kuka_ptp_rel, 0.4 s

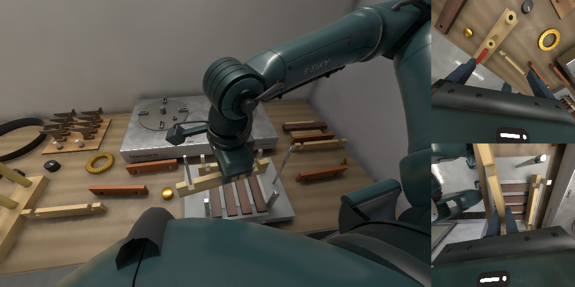R joints 111 37 -101 136 -77 80 6, 283 -104 997, 1 0 -100, 100 0 1, 11. L joints 123 69 -118 91 101 -93 38, 451 430 1037, 0 0 -100, 32 -95 0, 110. Torso joints 390. Base. Head -18 48. Camera 105 -24 1316, 64 -21 -74, -31 -95 0

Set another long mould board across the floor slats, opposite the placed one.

R: GRIP(0.2)
SET_base({forward 8.1, left 11.2, turn_left -9.65})
